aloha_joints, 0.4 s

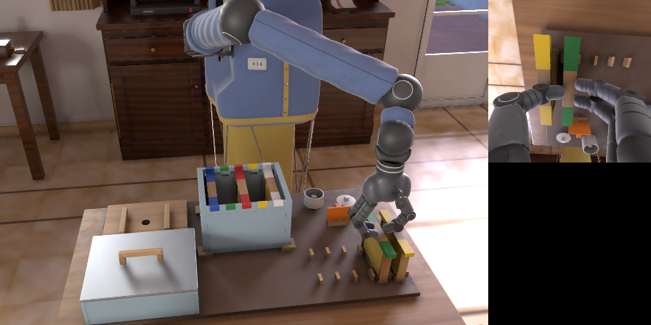R joints 114 -6 -124 61 -68 38 -113, 919 144 116, 1 0 -100, 1 -100 0, 15, tips 0 -20 159, 15 17 160, -15 17 160. Torso joints 508. Base. Camera 1803 -281 893, -84 9 -53, 11 99 -1
[1.987, -0.099, -2.173, 1.068, -1.186, 0.656, -1.976, 0.10, 0.000, -0.020, 0.159, 0.015, 0.017, 0.160, -0.015, 0.017, 0.160, 0.508, 0.000, 0.000, 0.000]

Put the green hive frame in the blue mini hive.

[1.991, -0.099, -2.172, 1.069, -1.189, 0.660, -1.978, 0.00, 0.000, -0.016, 0.157, 0.015, 0.015, 0.159, -0.015, 0.015, 0.159, 0.508, 0.000, 0.000, 0.000]
